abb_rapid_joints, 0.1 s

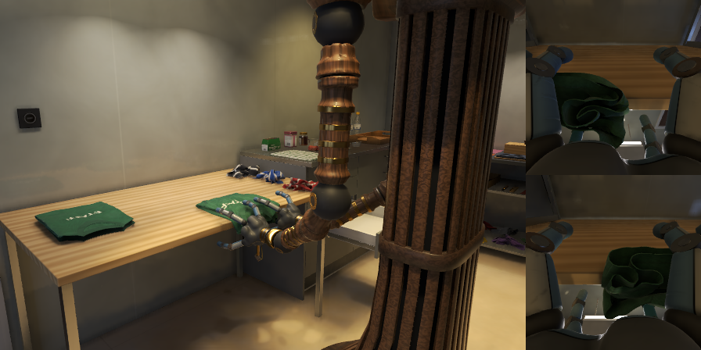R joints -51 -9 18 66 -128 -45 95, 635 -101 782, 100 0 1, -1 71 70, 180, tips 0 -101 179, 99 0 179, 0 99 179, -100 0 180. L joints -42 -9 12 67 -133 -42 98, 636 108 781, 100 -1 0, 1 71 -71, 181, tips 0 100 179, 100 0 179, 0 -100 179, -101 0 179. Torso joints 505. Base. Camera -463 1078 1319, 68 -70 -22, -72 -69 0
T_ROB_R: MoveAbsJ [-51.3,-8.6,17.9,66.1,-127.9,-44.7,95.0], vmax, fine, tool0;
T_ROB_R: g_MoveTo 180.1;
T_ROB_R: Set_thumb [0.0,-100.6,179.1];
T_ROB_R: Set_index [99.2,0.1,179.5];
T_ROB_R: Set_middle [-0.3,99.1,179.5];
T_ROB_R: Set_ring [-99.7,-0.1,179.6];
T_ROB_L: MoveAbsJ [-41.8,-9.0,12.1,66.9,-132.7,-41.7,98.1], vmax, fine, tool0;
T_ROB_L: g_MoveTo 180.9;
T_ROB_L: Set_thumb [0.0,100.1,179.0];
T_ROB_L: Set_index [100.3,0.1,178.8];
T_ROB_L: Set_middle [-0.2,-100.4,178.9];
T_ROB_L: Set_ring [-100.8,0.3,179.0];
Set_torso [505.2];
Set_base [0.0,0.0,0.0];

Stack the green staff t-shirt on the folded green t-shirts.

T_ROB_R: MoveAbsJ [-51.2,-8.6,17.7,66.5,-127.4,-44.5,94.5], vmax, fine, tool0;
T_ROB_R: g_MoveTo 173.4;
T_ROB_R: Set_thumb [0.0,-95.6,178.1];
T_ROB_R: Set_index [96.6,0.1,178.4];
T_ROB_R: Set_middle [-0.3,96.5,178.4];
T_ROB_R: Set_ring [-96.7,-0.1,178.6];
T_ROB_L: MoveAbsJ [-41.9,-8.8,12.2,66.6,-133.2,-42.2,98.6], vmax, fine, tool0;
T_ROB_L: g_MoveTo 173.1;
T_ROB_L: Set_thumb [0.0,99.1,179.0];
T_ROB_L: Set_index [98.3,0.1,178.8];
T_ROB_L: Set_middle [-0.2,-98.4,178.9];
T_ROB_L: Set_ring [-98.8,0.3,179.0];
Set_base [0.1,0.0,0.0];
